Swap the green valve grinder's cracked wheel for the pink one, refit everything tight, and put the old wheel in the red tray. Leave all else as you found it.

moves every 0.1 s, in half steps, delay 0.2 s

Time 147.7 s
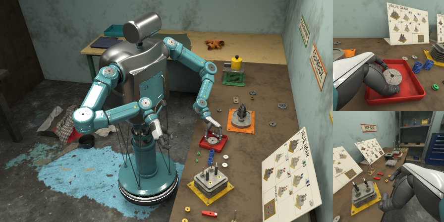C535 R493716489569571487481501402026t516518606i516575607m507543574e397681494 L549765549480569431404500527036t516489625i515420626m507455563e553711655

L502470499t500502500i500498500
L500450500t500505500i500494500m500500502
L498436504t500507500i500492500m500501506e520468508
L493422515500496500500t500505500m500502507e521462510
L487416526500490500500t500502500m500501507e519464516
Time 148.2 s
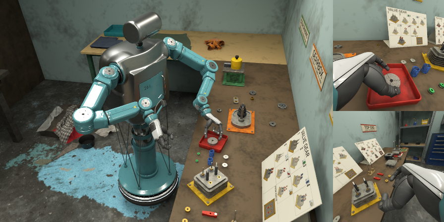C535 R493716489569571487481501402026t516518606i516575607m507543574e397681494 L549758549480569431404500528043t515493625i515415626m507455564e555708656

L478412539500486500500m500500506e514472517
L472416548503482501500e512478514
L473424545503482501500e509482506
L477434540502486499500e506484501
L481446532500488500500e506486498
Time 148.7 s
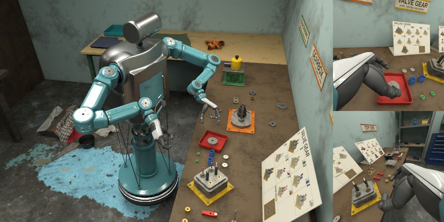C535 R493716489569571487481501402026t516518606i516575607m507543574e397681494 L544734559489570430401500516048t515496625i515411625m507457574e560699660

L485460525501490502500
L492478513
hold
Lm500500501
hold
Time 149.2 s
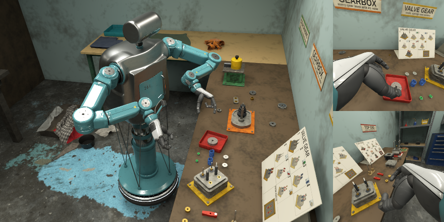C535 R493716489569571487481501402026t516518606i516575607m507543574e397681494 L541725564493571430400499509048t515496625i515411625m507456574e561697660

hold
hold
hold
hold
hold
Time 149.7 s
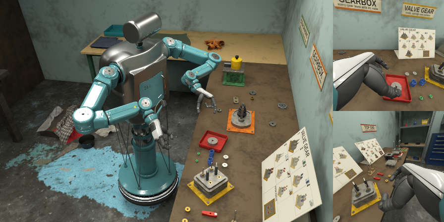C535 R493716489569571487481501402026t516518606i516575607m507543574e397681494 L541726564493571430400499509048t515496625i515411625m507457574e561697660

hold
hold
hold
hold
hold
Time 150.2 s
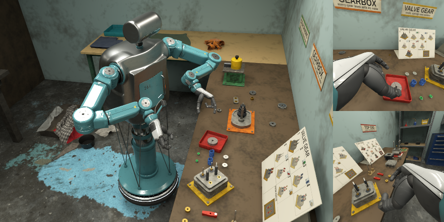C535 R493716489569571487481501402026t516518606i516575607m507543574e397681494 L541726564493571430400499509048t515496625i515411625m507457575e561697660

done
